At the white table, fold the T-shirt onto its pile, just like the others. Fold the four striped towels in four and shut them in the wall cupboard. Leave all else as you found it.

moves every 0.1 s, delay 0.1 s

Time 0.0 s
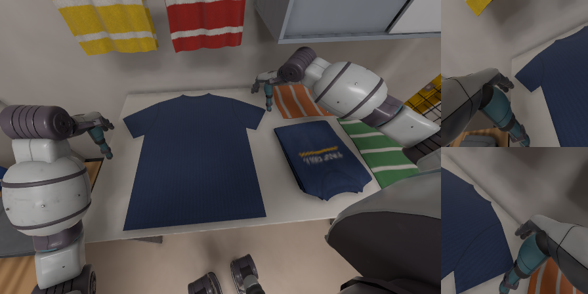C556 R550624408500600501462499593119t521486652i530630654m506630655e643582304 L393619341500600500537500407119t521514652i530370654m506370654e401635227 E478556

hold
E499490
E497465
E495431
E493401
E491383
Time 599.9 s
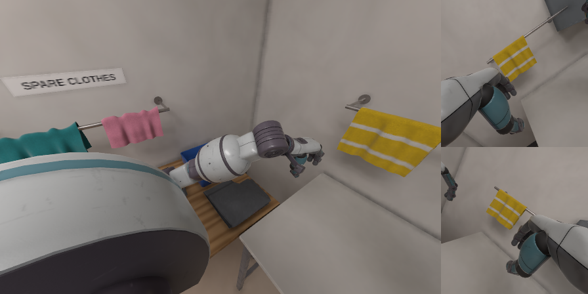C535 R630585290525591534554458573042t521527653i530589655m506590654e618616162 L579595359534593517418538457064t521484653i530400654m506399655e445618359 E555535

B495516507
B495513506
B496510505
B498507503
B499504502
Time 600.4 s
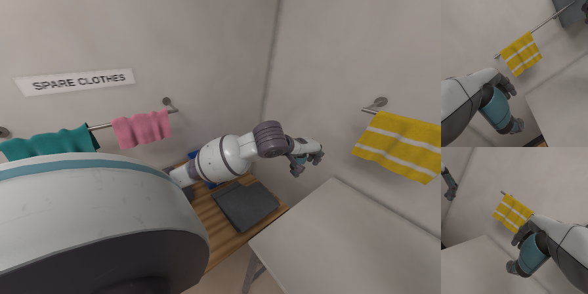C535 R630585290525591534554458573042t521527653i530589655m506590654e618616162 L579595359534593517418538457064t521484653i530400654m506399655e445618359 E555535

hold
hold
hold
hold
hold
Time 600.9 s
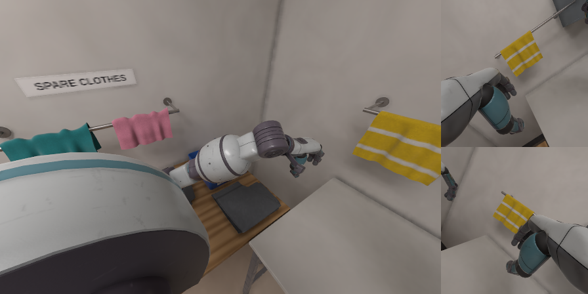C535 R630585290525591534554458573042t521527653i530589655m506590654e618616162 L579595359533593517418537457064t521484653i530400654m506399655e445618360 E555535

hold
hold
hold
E495499
E476496
E445490
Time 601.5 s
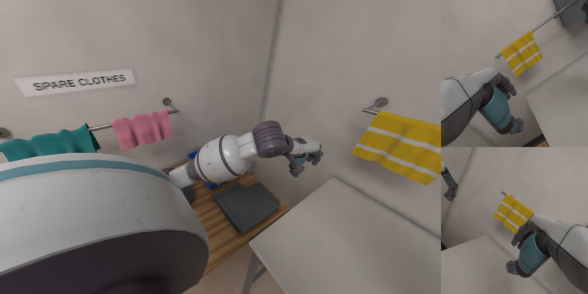C534 R626585297523591535550458576042t521527653i530589655m506590654e621616168 L572595363532593519420537453064t521484653i530400654m506399655e438618357 E552534

E411484
E383479
E367476
E365476
E378478
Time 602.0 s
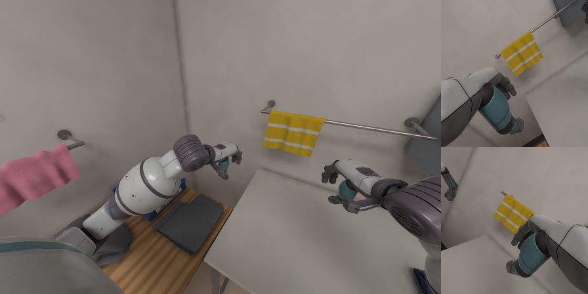C528 R570587353501591542502458591042t521527653i530589655m506590654e635619241 L489598380517593533458537417064t521484653i530400654m506399655e379620303 E520529

E404483
E440489
hold
hold
hold
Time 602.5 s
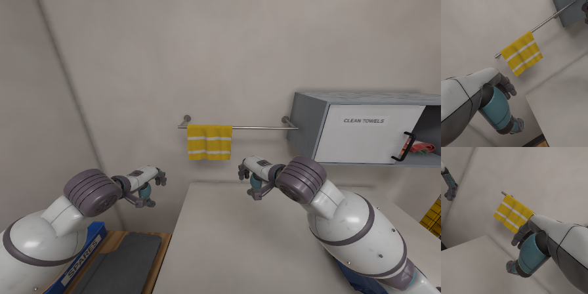C525 R524589369487591540471458586042t521527653i530589655m506590654e622620285 L439599367505593537488537408064t521484653i530400654m506399655e361622257 E500525

hold
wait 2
R498496503500501500500t500498500i500501500m500501500 L502494504
R496491507499502500500t500495500i500505500m500505500 L504487509
R493484514498504499500t500491500i500508500m500508500 L506476517499500500500
R490479521497505499500t500490500i500510500m500509500 L508469524498500500500
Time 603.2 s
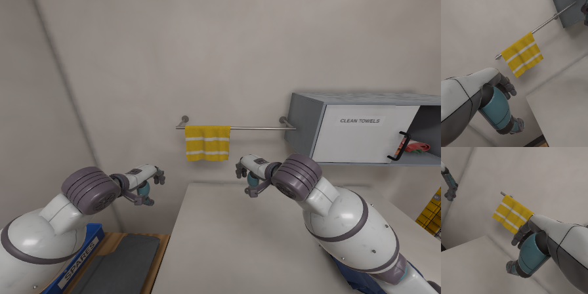C525 R523586371487591539473459587048t521524653i530592655m506593654e618618292 L439595369505593537488537408064t521484653i530400654m506399655e363620265 E500525

R488475526497506499500 L509464530498500500500
R488474527497507499500 L511464531498500500500
R489474528498507499500 L510464532
R490474529498507500500 L510464532499500501500
R491475530498507500500 L510467533
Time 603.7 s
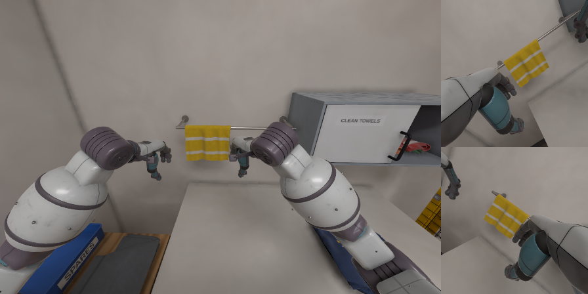C525 R516571386493594535484465592065t521516653i530601655m506600654e602608311 L445574387504594533488533406064t521484653i530400654m506399655e374609291 E500525

R491475532498506499500 L509468535499500500500
R491476534498506499500 L508471536499500500500
R491476535498506499500e478471524 L508472536499499500500
R492476535498505499500 L508474537499499500500
R493475537499503500500 L508474539499500500500
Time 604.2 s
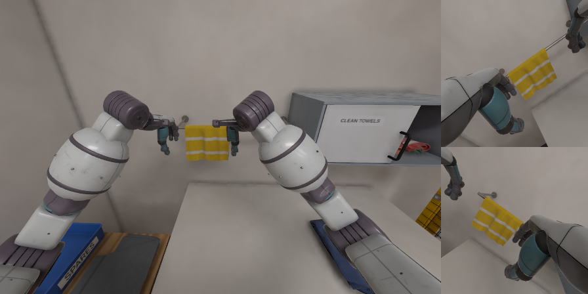C525 R512560402498595530494470595065t521515653i530601655m506600654e589593325 L449560404503595530489530405064t521484653i530400654m506399655e386596310 E500525

R494475540499501500500 L507474541499500500500
R494475543499500500500 L507474543499500500500
R495476545499500500500 L507476544499500500500
R496479547499500500500 L507480545499500500500
R497484546499500500500 L506486545499500500500
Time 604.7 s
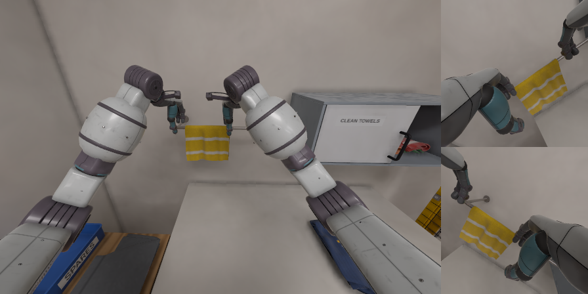C525 R509547425499597525495475597065t521515653i530601655m506600654e577576334 L453546427503597525488525404064t521484653i530400654m506399655e399579325 E500525

R497490545e483473509 L505492545499500500500
R499500545500500500500e486479507 L504502544
R500508544 L504509544501499500500
R500518543 L502519543501499500500
R500520540501500501500 L502521540501500500500
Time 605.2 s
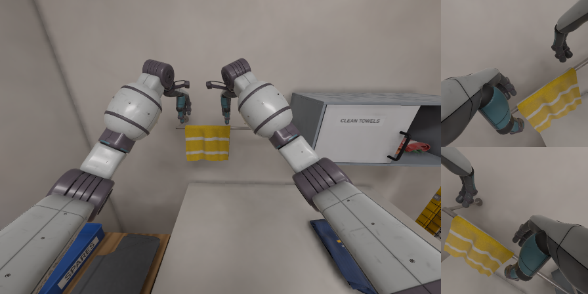C525 R507546448499598522495478598065t521515653i530601655m506600654e566564338 L456546450503598522488522403064t521484653i530400654m506399655e412568333 E500525

R501519531 L501519530
R501513519 L501515519
R501507508 L499508508
hold
hold
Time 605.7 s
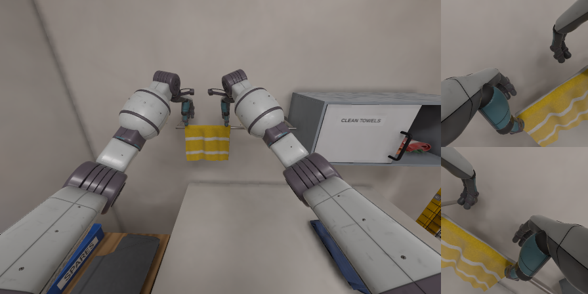C525 R507552460499598522495478597065t521515653i530601655m506600654e562563338 L457552462503597522488523403064t521484653i530400654m506399655e417566334 E500525

L500502500500500500500
L500502501
hold
hold
R500501500499500499500 L500501500499500501500
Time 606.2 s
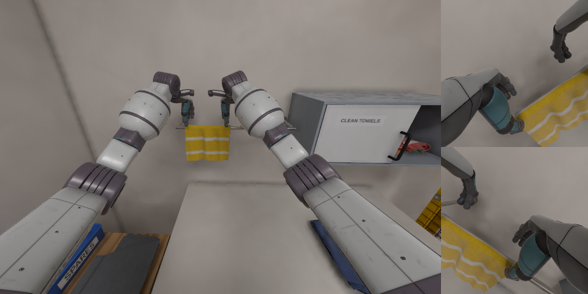C525 R508553460499597522495478597065t521515653i530601655m506600654e563563338 L457553462503597522488522403064t521484653i530400654m506399655e417566334 E500525

R500503500497500499500 L500503500497500501500
R500507501494500500500 L500507501494500501500
R500511502491500500500 L500511502491500501500
R500514503490500499500 L501513503490500501500
R501513503490500499500 L501514503490500501500
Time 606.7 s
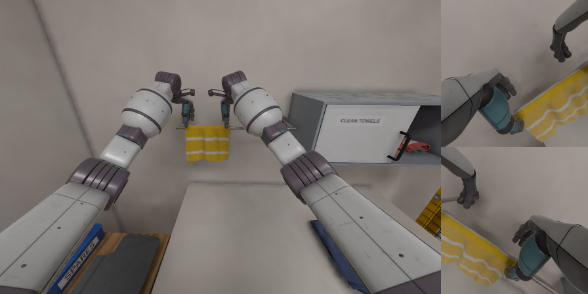C525 R508557460500599510495490599065t521515653i530601655m506600654e558558339 L457557462501599510488510401064t521484653i530400654m506399655e421561336 E500525

R500513502490500500500 L501514502490500501500
R500512501491500500500 L500513501490500501500
R500510500493500499500 L500509500493500501500
R501506500496500499500 L501506500496500501500
R500502500498500500500 L499504500
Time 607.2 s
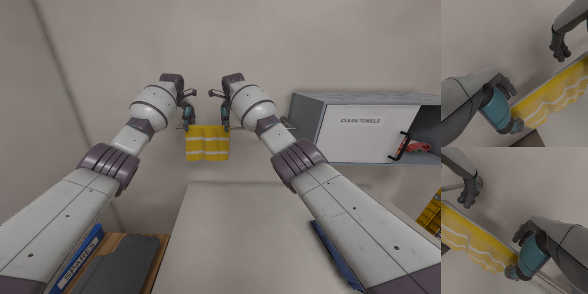C525 R508563460500600496495505600065t521515653i530601655m506600654e551551340 L457563462500600495487496401064t521484653i530400654m506399655e428553338 E500525

hold
L500500500
R500501500
hold
hold
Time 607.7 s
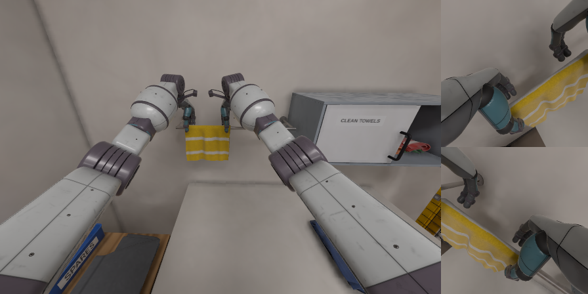C525 R508564460500600495495505600065t521515653i530601655m506600654e551551340 L457564462500600495488495401064t521484653i530400654m506399655e428553338 E500525

hold
R501500501
hold
R500500500
hold
hold
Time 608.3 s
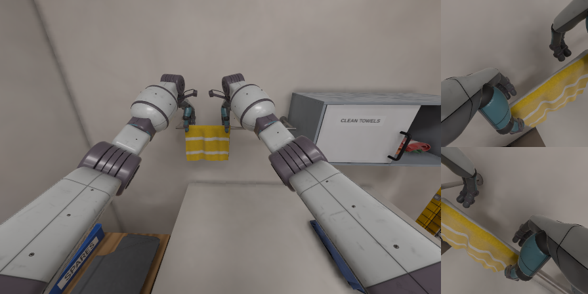C525 R508564460500600495495505600065t521515653i530601655m506600654e551551340 L457564462500600495488495401064t521484653i530400654m506399655e428553338 E500525

Rt500506500i500496500m500497500 Lt500496500i500504500m500504500
Rt500507500i500495500m500495500 Lt500494500i500505500m500505500
Rt500506500i500495500 Li500505500m500505500
Rt500504500i500495500m500495500 Lt500496500i500505500m500505500
Rt500504500i500495500m500495500 Lt500497500i500505500m500505500
Ri500495500m500495500 Lt500497500i500505500m500505500
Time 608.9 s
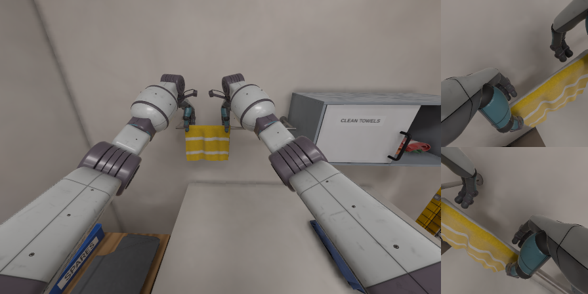C525 R508564460500600495495505600051t521523653i530594655m506594654e551551340 L457564462500600495488495401051t521478653i530406655m506406655e428553338 E500525

Rt500504500i500495500m500495500 Lt500497500i500505500m500505500
Rt500504500i500495500m500495500 Lt500497500i500505500m500505500
Rt500504500i500495500m500495500 Lt500497500i500505500m500505500
Rt500504500i500495500m500495500 Lt500496500i500505500m500505500
Rt500504500i500495500m500495500 Li500505500m500505500
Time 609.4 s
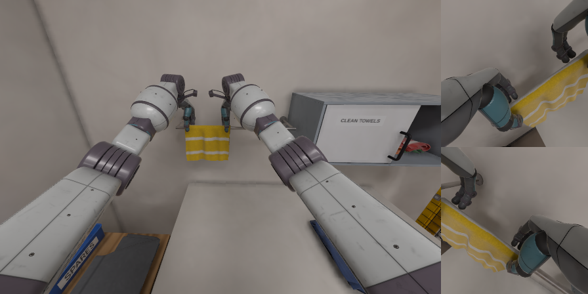C525 R508564460500600495495505600037t521528653i530586655m506586654e551551340 L457564462500600495488495401039t522474653i530415655m506414655e428553338 E500525

Rt500505500i500495500m500495500 Lt500496500i500505500m500505500
Rt500505500i500495500m500495500 Lt500496500i500505500m500505500
Rt500505500i500495500m499495500 Lt500496500i500505500m500505500
Rt500506500i500495500m499495500 Lt500496500i500505500m500505500
Rt500507499i500495500m500495500 Lt500496500i500505500m500505500
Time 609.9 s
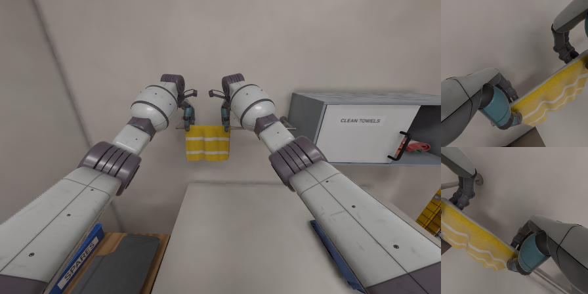C525 R508564460500600495495505600024t522533654i530577655m505577654e551551340 L457563462500600495488495401025t522468653i530423655m506423655e428553338 E500525

Rt500503499i500494500m500495500 Lt500495500i500505500m500505500
Ri500494500m500495500 Lt500495500i500506500m500506500
Ri500493499m500494499 Lt500494500i500507499m500506499
Ri500492499m500494499 Lt500499500i500509499m500507499
Ri500494499m500494499 Lt500495499i500505499m500503499
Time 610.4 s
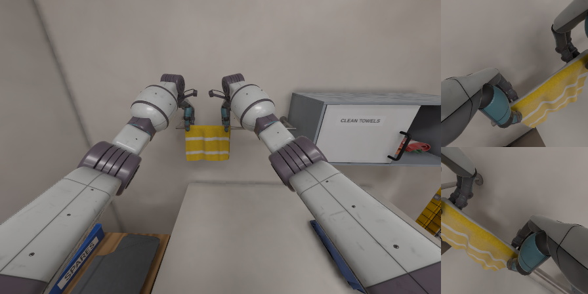C525 R508564460500600495495505600020t521531654i530572655m505572655e551551340 L457563462500600495488495401020t522467654i530426656m506427656e428553338 E500525

Ri500497499m500499499 Lt500490498i499508498m500504498
Rt500509499i500494498m501498499 Lt500486497i499510496m500505497
Rt501513498i500492497m501496498 Lt501485497
Rt501514497i500490497
Ri499490497m500494498 Lm501506498
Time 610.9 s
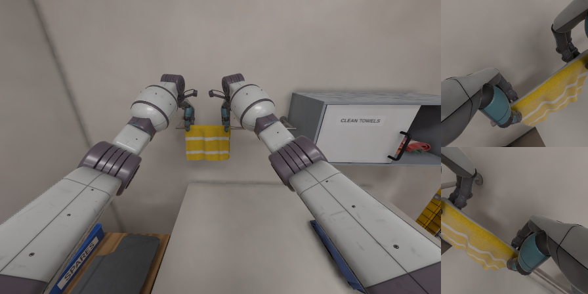C525 R508564460500600495495506600019t522533654i530571656m506572655e551551340 L457564462500600495488495401019t521467654i530427656m505428655e428553338 E500525

Li500511497
hold
Rt501514497
hold
hold
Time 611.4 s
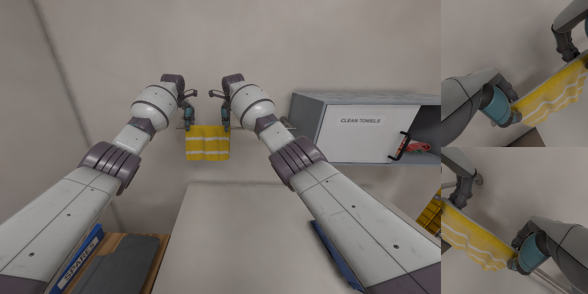C525 R508564460500600495495505600018t521533654i530571656m506571655e551551340 L457564462500600495488495401019t522467654i530427656m506428656e428553338 E500525

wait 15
R499499499
hold
hold
R499498499t501514497 L500499499
R499497499 L500498499
R499496498 L500497499
R500495498 L500496498
R499494498 L500494498
R499492497i500489496 L500494498
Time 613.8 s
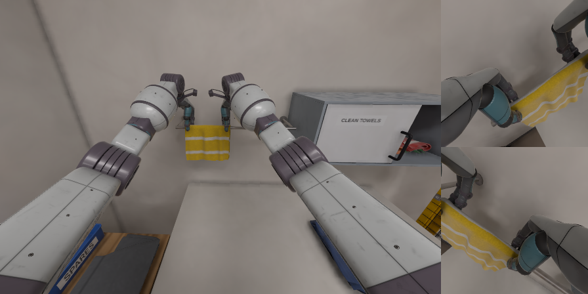C525 R508563459500600494495506600019t521533654i530571656m505571656e551551339 L457563461500600495488495401019t522467654i530427656m506428656e428553337 E500525

R500492497 L500493497
R500492497 L500493497
R500494496 L500494496
R500497496 L500497496t500485497
R500504497 L500503497m500505498
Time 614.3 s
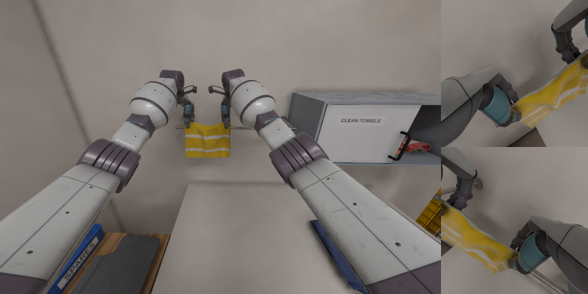C525 R507559461500600496494504600006t522543652i530569655m506570655e550548340 L457559462500600496488496401006t522457652i530429655m506430655e428551339 E500525

R500507499 L499506499i499509497
R500505498 L499505499t500495499
R500504498 L499504498i500509497
R500503498m500495498 L499503498m500505498
L499502498t500494498i500510497
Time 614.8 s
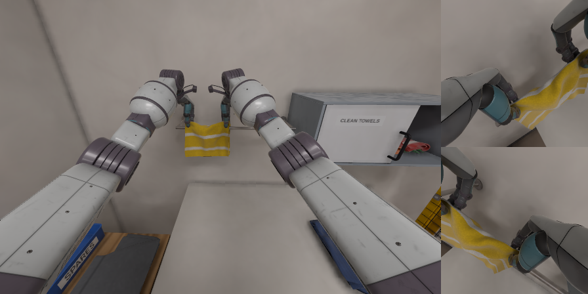C525 R507558460500600495494505600006t522543652i530569655m506569655e550548340 L457559462500600496488496401006t522457652i530430655m506431655e428551338 E500525

R500502498t500505499 L499501498
R500501498
R500500497 L499500498
R500500497i500491498 Lm500504499
R501500497 L500499497
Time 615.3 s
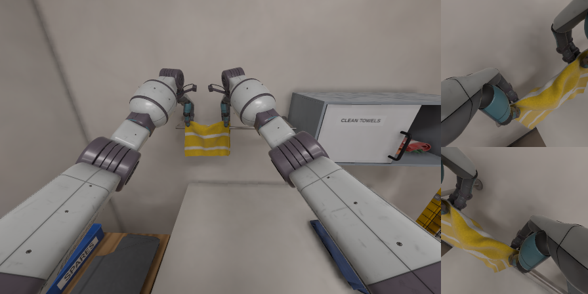C525 R507558459500600495494505600004t522543652i530567655m505568654e550547340 L457558461500600496488496401003t522456652i530432655m506433654e428550338 E500525

R501500498t500505499 L500499497
R500500498t500506499i499492497m501496499
R500500498i499492497 L499500498m500503499
Rt500507498m500497499
R501501501m500497499 L500500500t500494499
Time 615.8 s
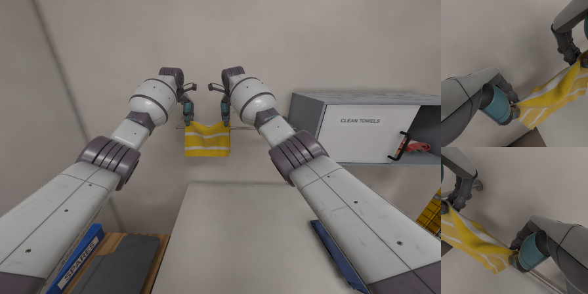C525 R507557459500600495494505600003t522542653i530565655m506566654e550547340 L457557461500600495488495401002t522456652i530433655m505435654e429550338 E500525

R501500501 L501500501
R500499500m500497499 L500499501
R500499500 L500499500t500493498i499508498
R500498500 L500498500
R500498500 L500498500m501503499
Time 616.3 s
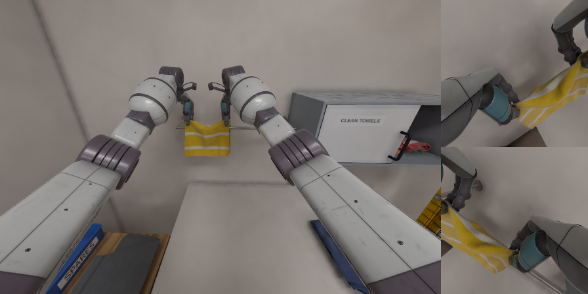C525 R508556459500600495495505600002t522542652i530565655m506565654e550546340 L457556461500600495488495401001t521457653i529434655m505435654e429548338 E500525

R500498500 L500498500t501492498
R500499500 L500499500
R500498500 L500498500i500508497
L500498500t501491498
R500499500
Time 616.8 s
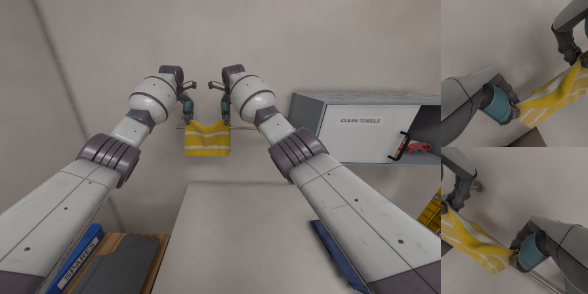C525 R507555459500600495494505600002t522542652i530565655m506565654e550545340 L457555461500600495488495401001t522457653i530435655m506436654e429548338 E500525

R500499500 L500499500m500503499
L500500500
hold
hold
hold
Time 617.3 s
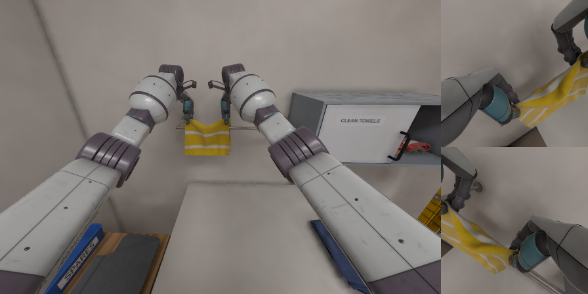C525 R507554459500600495494505600002t522542652i530565655m506565654e549545340 L457555461500600495488495401001t522457653i530435655m506436654e429547338 E500525

hold
hold
hold
hold
hold
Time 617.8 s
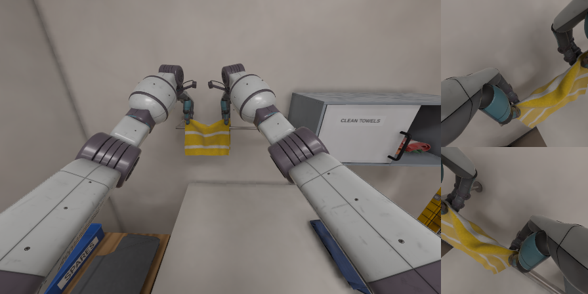C525 R507554459500600495494505600002t522542652i530565655m506565654e549545340 L457555461500600495488495401001t522457653i530435655m506436654e429547338 E500525

hold
hold
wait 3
Rt501511497i499490497m501496499 Lt501488496i500510496m500504498
Rt502521493i499484494m501493497 Lt502478492i499517493m500507496
Rt503530488i499478490m501490495 Lt503469488i498523490m501510495
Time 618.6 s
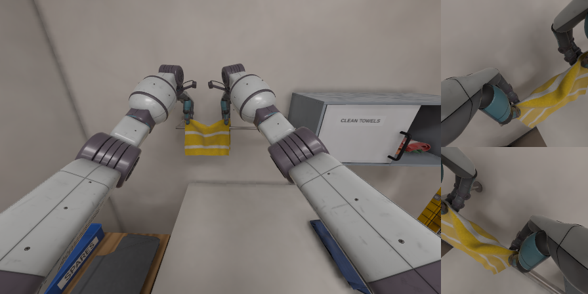C525 R507554459500600495494505600001t522542653i529564655m506564654e549545340 L457555461500600495488495401000t522456653i530435655m506437654e429547338 E500525

Rt504531488i499478490m501490495 Lt503469487m501510495
Ri499478490 Lt503469487
Rt503531488i499477490m500490495 Lt502468487i496523490
Rt503532487 Lm501509496
Ri499476489m500489495
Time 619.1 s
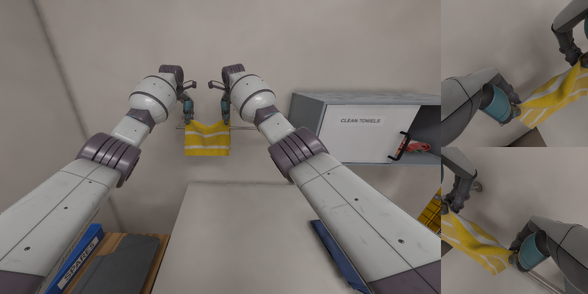C525 R507554459500600495494505600000t521543653i528563655m506563654e549545340 L457555461500600495488495401000t522456653i531436655m506439653e429547338 E500525

Rt504533487 Lt503467487i498524489m501509496
R501499500501500500500i500476489 L499499500t503466486m501509495
R503496499503500500500m501489495 L497496499503500500500i498525489
R505489495506500500500t504534487 L495488496506500500500m500510495
R504480490510499501500m501489494 L495479490509501499500e474518494
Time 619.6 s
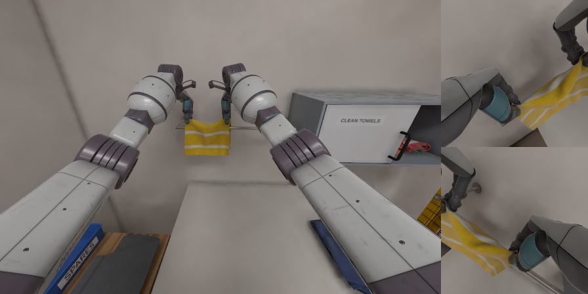C525 R509551458500600501494499600000t522543653i530563655m505562655e553548340 L455551460500600501488501401000t522457654i531437655m505440654e426550338 E500525

R503473484511499501500m502489494e529519498 L495472483511501498500e471519492
R501471477510499501500t504534486 L496471477510501498500t503464486
R499472473508499501500m502488494 L498472473508501498500
R499477470506499500500 L499477470506501499500
R499482468505500500500 L499483468505500499500t503464485
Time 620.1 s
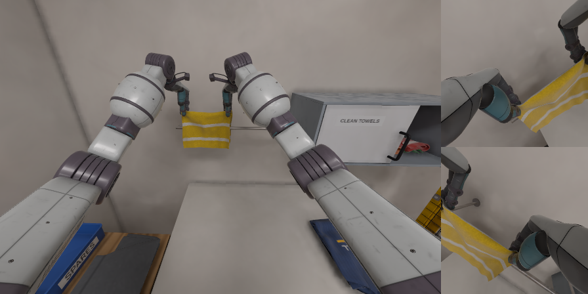C525 R509537446499598519493481598000t522543653i530563655m508562655e567558339 L454537448502598518486519403000t522456654i531436655m504441654e412560334 E500525

R498487466504500501500e524509496 L499487467505500499500
R499494465503500501500e530505495 L499493465503500499500
R501498462 L500498462501500499500
R502502460500500500500 L502502460501500499500
R502505461500499500500 L502505461
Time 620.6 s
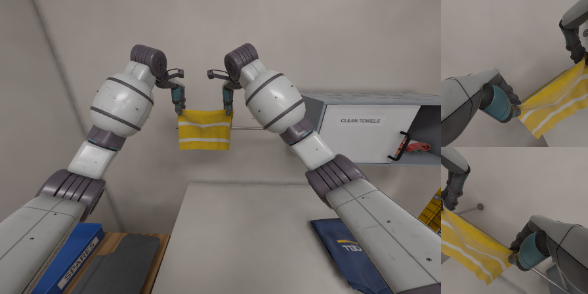C525 R509535428498597525494475597000t522543653i530563655m508562655e579564336 L454535430503597525487525404000t522456654i531436655m504441654e402571328 E500525

R503505464500499500500 L503506464500500500500
R504506469 L504506468
R506509473499500500500 L506509472
R507514476 L508514475e492513492
R509519479499499500500 L509519477499499500500
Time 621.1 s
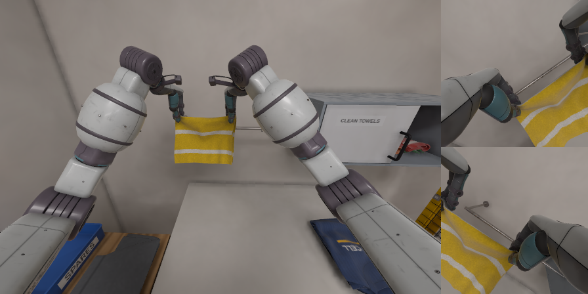C525 R512540410498596527493473596000t522543653i530563655m508562655e587573332 L457540412503596526487526404000t522456654i531436655m504441654e396580324 E500525

R510524480498498500500e519519489 L510524478
R511528481t503534486 L512528479498499500500
R513531482498499500500 L513531481498499500500
R514534483 L514533482499499500500
R515535485499499500500 L514535483499499500500
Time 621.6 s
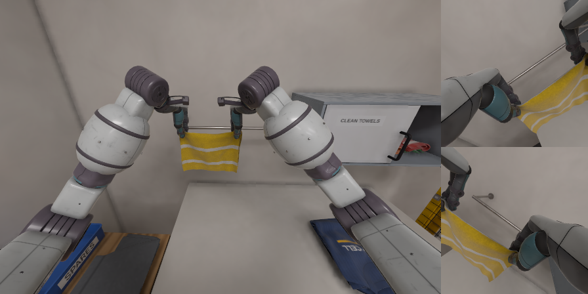C525 R518555401497597525491475596000t522543653i530563655m508562655e598586324 L463554402503597525489525404000t522456654i531436655m504441654e395592318 E500525

R516535486499499500500 L515535483499499500500
R516534487499498500500 L516535484499499500500
R516534489 L516534485499499500500
R517532490499499500500 L516532487499498500500
R517530491499498500500 L517529488
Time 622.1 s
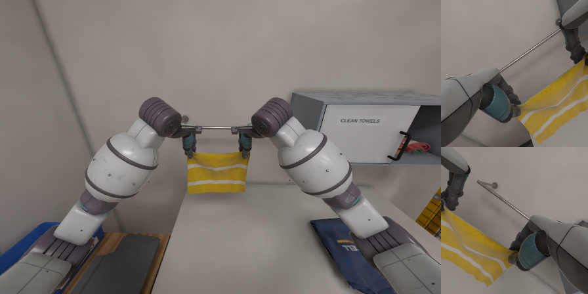C525 R528574394497597524488475596000t522543653i530563655m508562655e609600312 L473575393502597524492524403000t522456654i531436655m504441654e396605312 E500525

R517529493499498500500e523514477 L518529488499498501500
R518528493499498500500 L518528488499498501500
R519528493499498500500 L519528488499498500500e507514493
R520528493499498500500 L520528489499498500500e507514493
R520528493499498500500e515518473 L520527489499498500500
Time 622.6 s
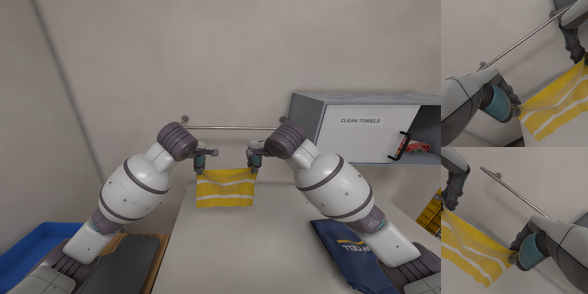C525 R537588390496597523485477596000t522543653i530563655m508562655e621607299 L482588387501597523495523403000t522456654i531436655m504441654e400613308 E500525

R521528493499498500500e513519472 L521528489499498500500
R522528494499498500500e517514472 L522527490499498500500
R523526495499497500500 L523527491499498500500
R523528495 L524528491499498500500
R524527496500498500500 L525527492500498500500
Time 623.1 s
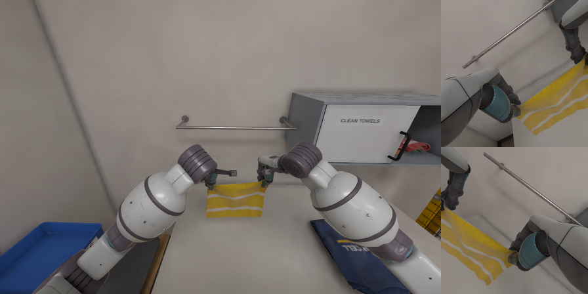C525 R549603387496598521481478596000t522543653i530563655m508562655e630613284 L494603382501598522499522402000t522456654i531436655m504441654e407622305 E500525

R524527496500498500500 L525527492500498501500
R525527496499498500500 L525527493500498501500
R525525497499498500500 L525525494499498500500
R522523498500498500500 L522522495499498500500e515508497
R516516499500499500500 L516515497e509505499
